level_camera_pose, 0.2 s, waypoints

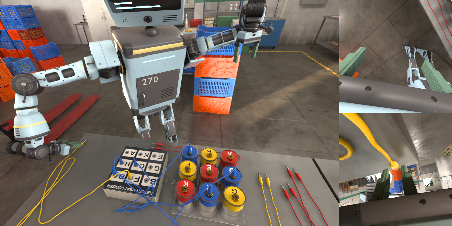R -564 684 679, 35 55 76, -91 0 42, 22. L 363 271 833, 0 100 -1, -89 0 -45, 110. Base. Camera 710, -3 58 81, 100 4 0
R359671420535555576409500542022 L591568458500600499411500455110 B500500500

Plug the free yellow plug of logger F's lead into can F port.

R359673420 L591568458500600500411500454110 B499500500
